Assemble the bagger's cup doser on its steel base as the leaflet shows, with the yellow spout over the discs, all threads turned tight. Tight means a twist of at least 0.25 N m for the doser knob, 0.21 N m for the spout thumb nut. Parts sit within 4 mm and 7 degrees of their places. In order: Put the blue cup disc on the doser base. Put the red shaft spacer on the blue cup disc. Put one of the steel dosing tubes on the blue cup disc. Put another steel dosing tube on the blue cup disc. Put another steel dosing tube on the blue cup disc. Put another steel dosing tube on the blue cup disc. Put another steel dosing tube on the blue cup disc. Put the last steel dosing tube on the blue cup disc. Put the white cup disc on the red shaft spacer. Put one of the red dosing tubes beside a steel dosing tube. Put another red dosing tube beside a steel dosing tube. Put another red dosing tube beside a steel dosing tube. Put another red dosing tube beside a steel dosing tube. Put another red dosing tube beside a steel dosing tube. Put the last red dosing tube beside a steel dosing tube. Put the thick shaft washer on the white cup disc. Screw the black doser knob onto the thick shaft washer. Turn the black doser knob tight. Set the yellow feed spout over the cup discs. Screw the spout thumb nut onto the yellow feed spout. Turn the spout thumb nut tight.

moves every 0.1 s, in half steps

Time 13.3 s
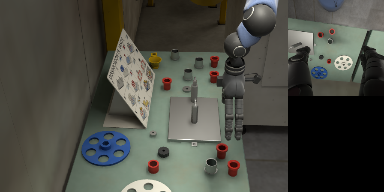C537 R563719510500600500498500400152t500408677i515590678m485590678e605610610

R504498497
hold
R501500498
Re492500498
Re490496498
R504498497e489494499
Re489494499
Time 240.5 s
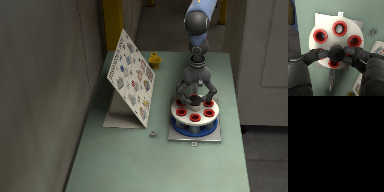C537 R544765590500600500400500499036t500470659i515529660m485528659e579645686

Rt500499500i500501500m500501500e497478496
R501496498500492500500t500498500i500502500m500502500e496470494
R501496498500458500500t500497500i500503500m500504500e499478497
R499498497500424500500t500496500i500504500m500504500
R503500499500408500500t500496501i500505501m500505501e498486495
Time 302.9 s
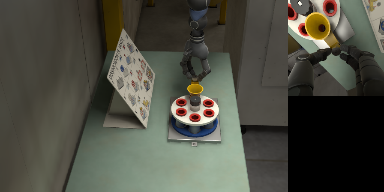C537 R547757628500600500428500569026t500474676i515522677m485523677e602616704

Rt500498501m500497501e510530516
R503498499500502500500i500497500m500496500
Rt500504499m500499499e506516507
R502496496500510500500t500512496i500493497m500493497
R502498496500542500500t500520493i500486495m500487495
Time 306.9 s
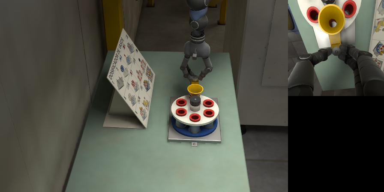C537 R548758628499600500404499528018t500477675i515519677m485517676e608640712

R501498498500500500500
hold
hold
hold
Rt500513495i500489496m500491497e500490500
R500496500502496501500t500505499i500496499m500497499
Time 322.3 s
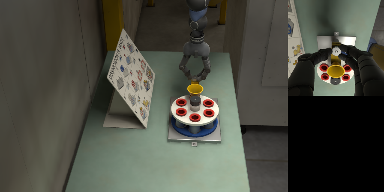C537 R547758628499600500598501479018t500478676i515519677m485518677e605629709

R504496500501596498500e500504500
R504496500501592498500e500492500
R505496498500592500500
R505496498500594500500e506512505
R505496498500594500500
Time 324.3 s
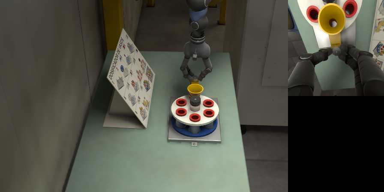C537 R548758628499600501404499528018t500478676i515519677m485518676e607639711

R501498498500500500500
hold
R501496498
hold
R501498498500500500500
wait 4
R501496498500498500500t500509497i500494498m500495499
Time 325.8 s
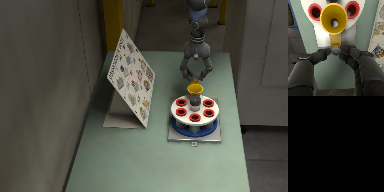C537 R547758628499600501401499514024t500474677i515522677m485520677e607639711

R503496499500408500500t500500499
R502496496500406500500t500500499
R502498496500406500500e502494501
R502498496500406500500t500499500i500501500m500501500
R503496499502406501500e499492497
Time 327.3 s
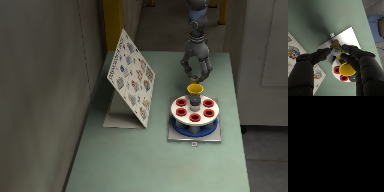C537 R547758628499600501583501444031t500473677i515526678m485525678e605629709

R504498497500406500500e501490498
R501498498500406500500
R501496498500408500500
R503498499500408500500e499488497
R504498497500406500500
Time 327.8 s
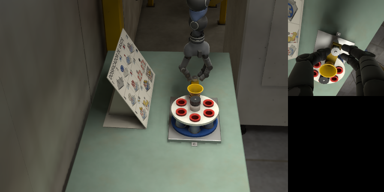C537 R548758628500600501596500529031t500473677i515526678m485525678e604625707

R500496496500406500500
R502496496500406500500e501486498
R501496498500406500500
R502496496500406500500
R502498496500406500500e500490500
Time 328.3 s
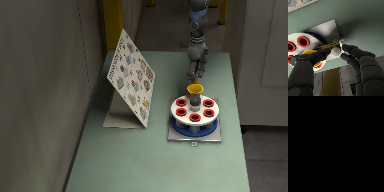C537 R547758628500600501537499593031t500473677i515526678m485525678e603622706

R501498498500406500500
R503496499500406500500e501486498
R504498497500406500500
R502496496500406500500e496488494
R501496498500410500500
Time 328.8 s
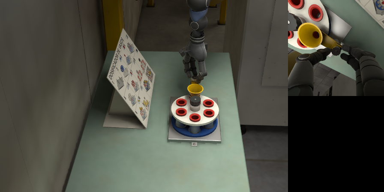C537 R548758628500600501450499587031t500473677i515526678m485525678e601617704

R502496496500438500500
hold
R501498498500496500500e502498501
R501498498
hold
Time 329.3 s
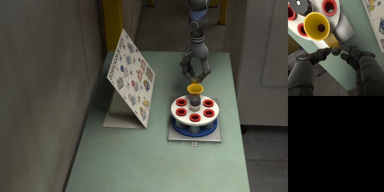C537 R547758628500600501428499569031t500473677i515526678m485525678e601616703

Rt500503500i500498500m500499501
Rt500511500i500489500m500490501
R501496498500502500500t500505498i500496499m500497499e509520513
Rt500513495i500491497m500491497e510530516
R500498500500502500500t500521490i500487494m500487494
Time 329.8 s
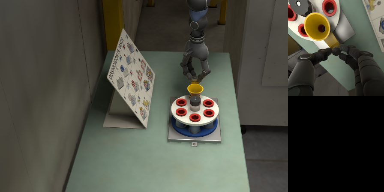C537 R548758628500600500429500570020t500477676i515520677m485519677e602618705

R500496500502502501500t500525488i500484493m500484493e506516510
R500496500502502501500i500485494m500486494e506510507
R500496500500502500500t500526488i500484494m500485494e505504504
R500494500500502500500t500526489e505504504
hold
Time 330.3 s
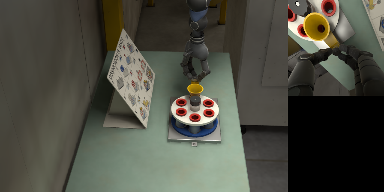C537 R548758628500600500430500571018t500478676i515518676m485518676e602620705

R500494500500506500500
R500494500500536500500
R500496500502572501500
R500496500502592501500e506512507
R500496500500598500500
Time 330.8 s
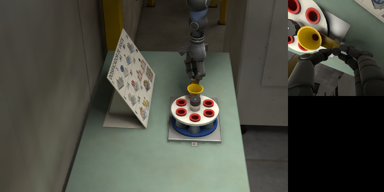C537 R548758628500600501477499597017t500478676i515518676m485518676e603623706

R500496500500598500500
R501496503502598501500e508516511
R501496503502598501500
R502496501500598500500
R502496501500596500500e507516508
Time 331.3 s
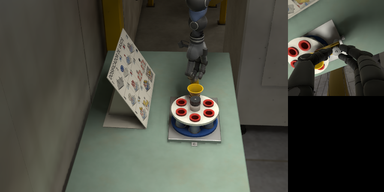C537 R547758628500600500563500578017t500478676i515518676m485518676e604627708

R504496502502596501500
R504496502502598501500e505512504
R504496502500598500500
R504496502500598500500
R504496500500598500500e506514505
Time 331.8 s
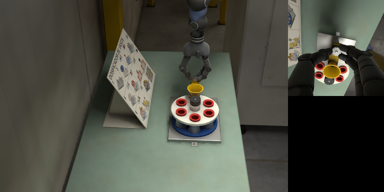C537 R547758628499600500600501497017t500478676i515518676m485518676e605631709

R504496500500592500500e502504501
R504496500501574498500e500494500
R504496500501556498500
R505494498500546500500m500483493
R505496498500546500500
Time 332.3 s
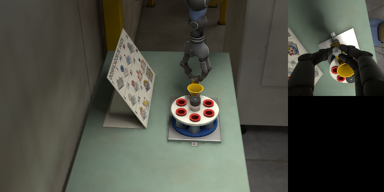C537 R547758628499600500581501441017t500479676i515519677m485518677e606631709

R505496498500546500500e502504501
R505496498500546500500
R504496497500546500500
R504496497501544498500
R504496497501544498500
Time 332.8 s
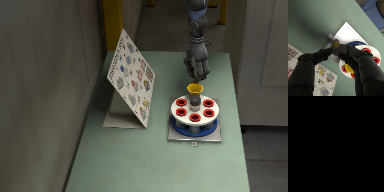C537 R547758628500600500550500413017t500479676i515519677m485518677e606632710

R504496497500546500500e502504501
R504496497502546501500
R504496497502546501500
R504494497500546500500
R504494497500546500500
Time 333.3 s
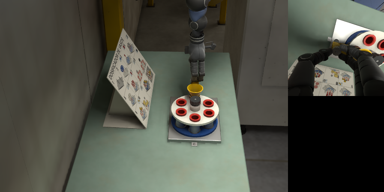C537 R547758628500600501508501400017t500479676i515519677m485519677e606634710

R504496497500546500500
R504496497500546500500e506506505
R504494497500546500500
R502494496500546500500
R502496496500546500500
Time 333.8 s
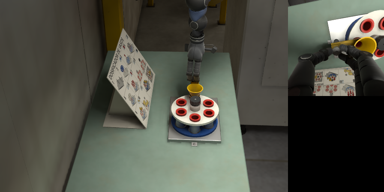C537 R547758628500600500466500406017t500479676i515519677m485518677e607636711

R502496496500542500500e502504501
R502496496502532501500
R500496496502522501500
R500496496500518500500
R499496497500516500500
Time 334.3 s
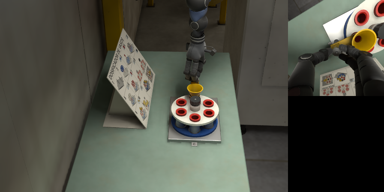C537 R548758628500600501445500417017t500479676i515517676m485520677e606636711

R498496499499516502500
R496496498499520502500t500524489i500487495m500480492
R496496498500530500500
R496496498500538500500
R496496500502532501500e503498504
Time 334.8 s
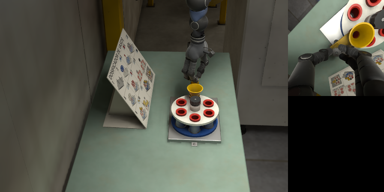C537 R548758628500600500427500432016t500479676i515515676m485521677e607638711

R501498498500486500500
hold
hold
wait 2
Rt500512495i500494498m500489496
Rt500501500i500499500m500499500
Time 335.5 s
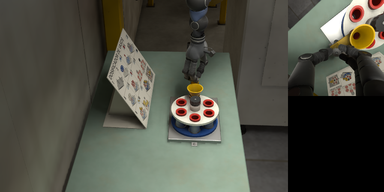C537 R548758628500600500433500426017t500479676i515516676m485521677e607637711

R501496498500502500500t500499500i500501500m500501500
Rt500498500i500503500m500503500
Rt500497500i500504500m500504500
R501494498t500492500i500511500m500508500
R501480498t500482500i500523501m500517501e503482499
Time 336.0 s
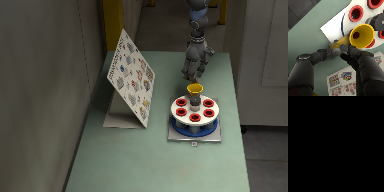C537 R548758628500600500432500427031t500472676i515523677m485527677e607637711

R504462497500498500500t500479500i500528501m500521501e504454497
R517440492i500519501m500516501e514450504
R535426488500498500500e525456512
R556426484i500502500m500503500
R568430481
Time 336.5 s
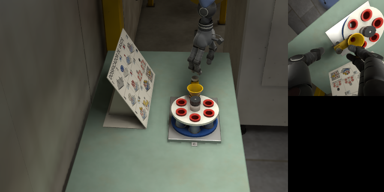C537 R557741626499600500433499426069t500454676i515546678m485545678e612625712

R576436478
R579444477e532470513
R572452479e528450506
R562460481e523436498
R545472484e518448495
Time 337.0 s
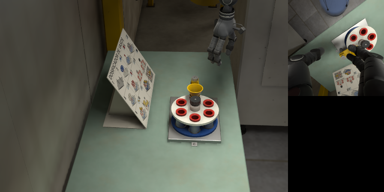C537 R575728621499600500433499426070t500453676i515546678m485546678e619612714

R531482490e516468499
R520488494
R513490495
R509494495
R507496494
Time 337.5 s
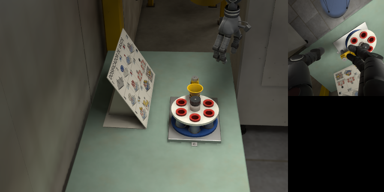C537 R579726620500600500433500426070t500453676i515546678m485546678e621607714

hold
hold
hold
hold
hold
